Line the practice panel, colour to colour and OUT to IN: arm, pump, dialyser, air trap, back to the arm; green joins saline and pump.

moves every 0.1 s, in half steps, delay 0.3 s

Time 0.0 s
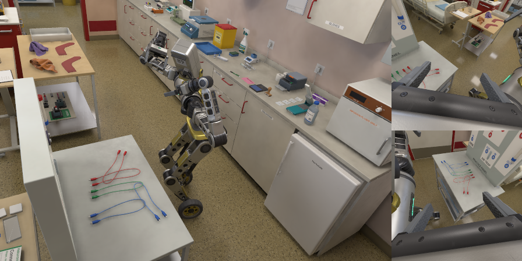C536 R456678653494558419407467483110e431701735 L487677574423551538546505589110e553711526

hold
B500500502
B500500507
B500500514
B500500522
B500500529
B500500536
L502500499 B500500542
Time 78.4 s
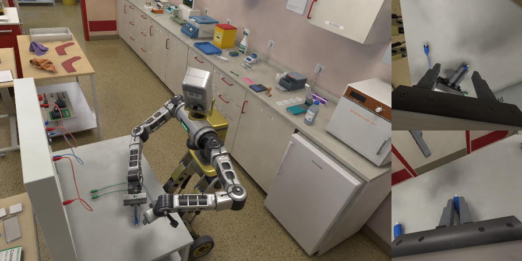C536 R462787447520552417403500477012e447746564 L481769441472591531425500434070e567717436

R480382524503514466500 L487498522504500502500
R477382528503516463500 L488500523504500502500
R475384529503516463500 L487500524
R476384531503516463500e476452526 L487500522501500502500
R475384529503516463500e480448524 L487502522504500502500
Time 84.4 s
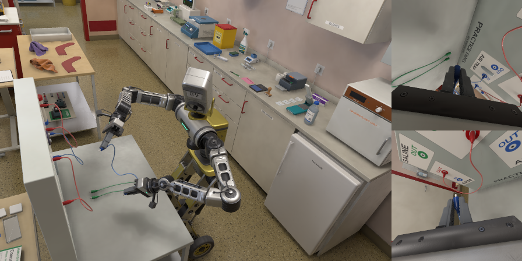C536 R421702474475539411446571546012e428700592 L447755463413548510451416476012e562720435

R435568504500524500500 L462454395463504532500
R430566500500522500500 L448462398469504526500
R430562496501520502500 L436470406478502518500
R428556492501516502500 L427474414488500512500
R425548485500510500500e507520473 L417484421
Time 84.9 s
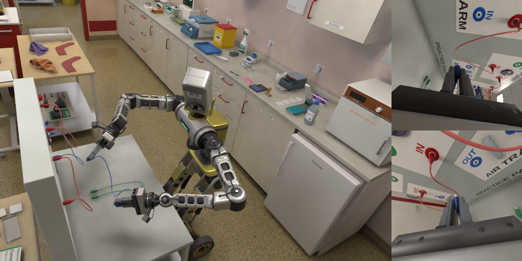C536 R404722476455539420459571557012e426711592 L441742435402520500480403514012e568719436

R432534480e508508467 L417490433498498501500
R443520479500502500500e511502468 L428492448
R459510483e510502470 L446496465
R475504489e507498481 L463498478e455504506
R487500494 L479500489
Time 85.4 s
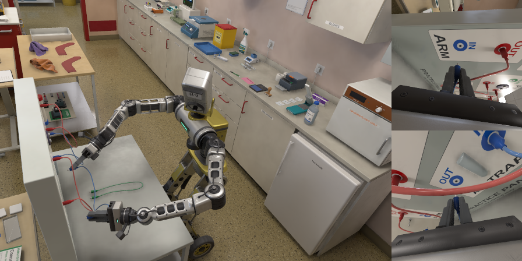C536 R384735473446539425465570562012e428718586 L421737414401512500488404524012e545715434

L492502495
hold
R500498500
hold
hold
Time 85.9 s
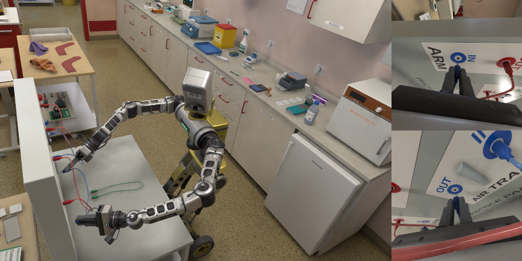C536 R379736470446539425465570562012e429717581 L414737409401513499488403523012e534715435

hold
R495500496 L495500496502500499500
R490502492498500501500 L488500491
R488502491 L486500492
R487500494 L489500493
R488500496 L489500493
R487500494 L489500493
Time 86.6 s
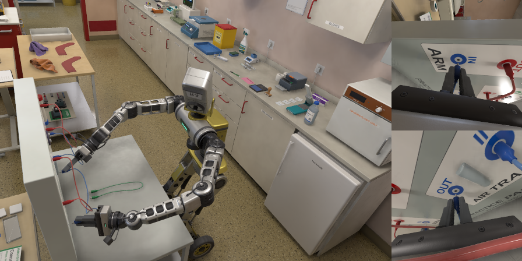C536 R378735470446538425465570562012e430717579 L413737409401513499487403522012e532715436

R484502493500502500500 L485502495499498498500
R481504493 L481504493
R476506491498502501500 L478506490500498500500
R470506490499504503500 L472506489
R465508488 L469508488500496500500
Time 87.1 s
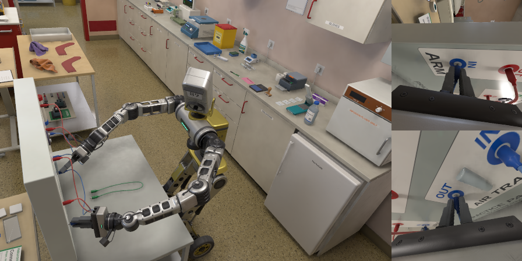C536 R375736468446538425465571561012e431717576 L410737407401513499487403523012e528715437

R461510489498504504500 L467510487
R461510489
R469510491 L473508491
R481506495498502501500 L484506493502498499500
R493502497500502500500 L495502499502500499500
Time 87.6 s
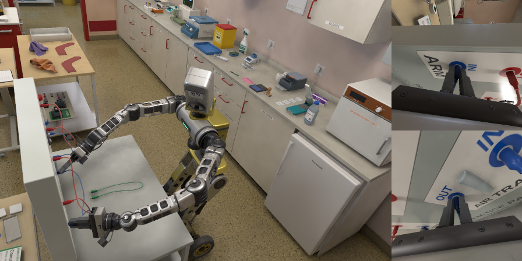C536 R374736467446538425465570561012e433718573 L408737406401513498487404523012e525716438

R502500499500500500500 L500500500502502499500
R505498501 L505498501
R507498503 L505498504
R507498503
hold
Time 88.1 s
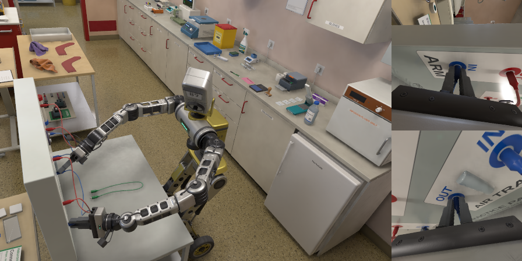C536 R374736467446538425465571561012e432717575 L408737406401513499487403522012e526715437

hold
R503498501 L503498501500500500500 B500500500
hold
hold
hold
R501498502 L501498502
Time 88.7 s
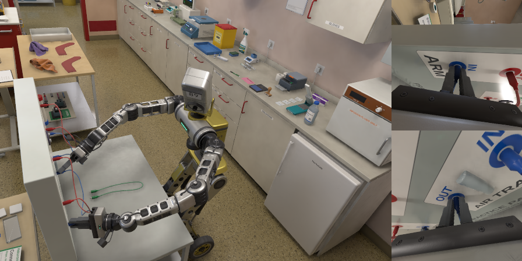C536 R374736467446538425465571561012e432717575 L408737406401513499487403522012e527715437

hold
hold
hold
R502498499500500500518 L502498499500500500518
hold
hold
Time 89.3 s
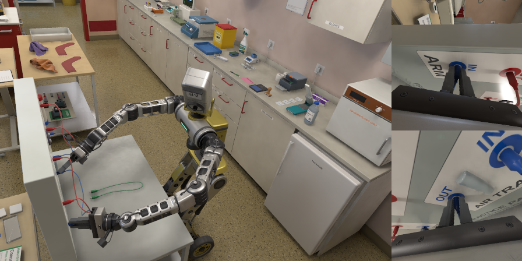C536 R374736467446538425465571561012e432717575 L408737406401514499487403522012e527715437

R498502501 L500502500
R499502503 L504502502
R505498509 L516500504
R516494518 L537496508
R530488533 L570492519
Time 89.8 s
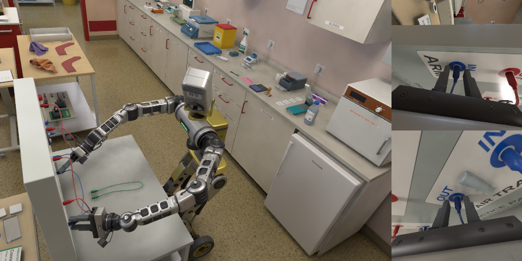C536 R374735467446538425465571561030e432717575 L409737406401514499487403522030e527715437

R544482546498500501500 L593490535
R557480555 L598492558
R566482558e482496571 L586494576
R572486557 L561498582
R574492553 L538502582
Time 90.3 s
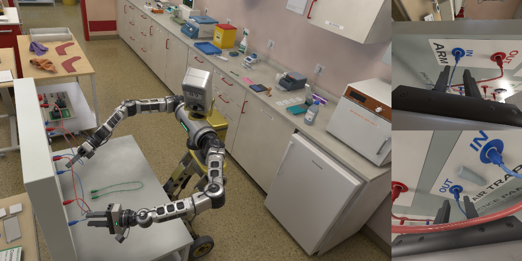C536 R382732476446537425464571561030e428717585 L425736412401513498486403522030e544714434

R573502543 L521504569502502499500
R566506532e499504526 L510504555
R551508518 L504502537
R533508508 L501504525
R517506501 L498500513
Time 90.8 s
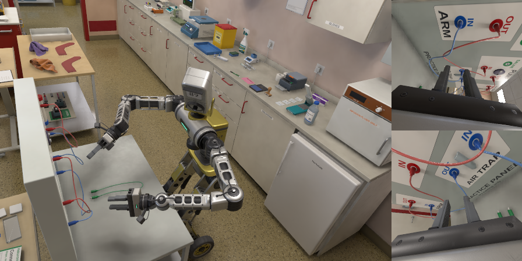C536 R402730490446537425464571561030e424719602 L438735432401514499486403522030e564718435

L499500505
hold
hold
hold
B500500508
B500500524
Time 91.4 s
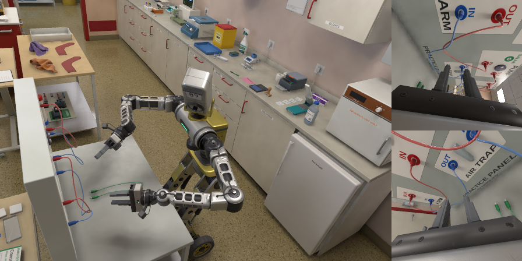C536 R408731491446537425464571561030e424720603 L438735437401514499486403522030e565720436

B500500539
R502498496 L503500498 B500500543
B500500535
R498500501 B500500517
L497500502
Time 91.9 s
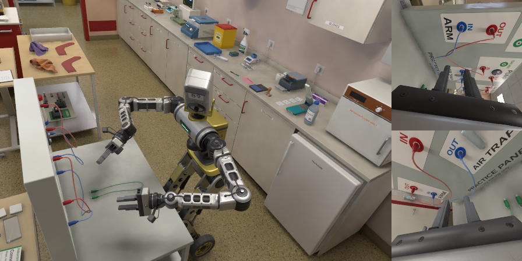C536 R414732481452537420459571558030e422720596 L449736429401514491485403520030e573720438

R498502504
hold
hold
hold
R498506515500500500540 L492504510
